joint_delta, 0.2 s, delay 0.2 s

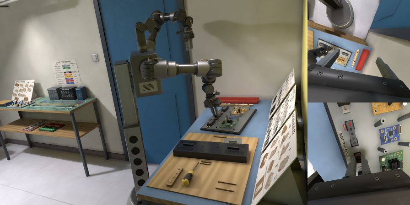R joints 85 8 -115 97 -66 -19 -53, 497 -77 51, 19 -1 -98, 77 -62 16, 15. L joints 156 32 -129 109 -77 51 128, 430 290 509, 0 0 -100, 44 90 0, 110. Torso joints 813. Base. Camera 25 -1750 738, 2 95 -30, 99 -7 -15

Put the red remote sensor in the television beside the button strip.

R491499496491507494493485 B500500500
